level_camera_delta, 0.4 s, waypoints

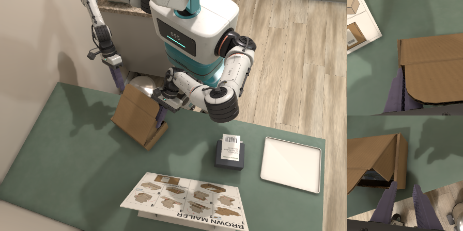R -365 884 548, 4 88 -47, -68 37 64, 32. L -178 910 347, -42 76 -50, -80 -4 60, 2. Base. Camera 1023, -10 91 39, 99 11 0

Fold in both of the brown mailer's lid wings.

R500482503491503438500 L501500500500500500498 B500500500
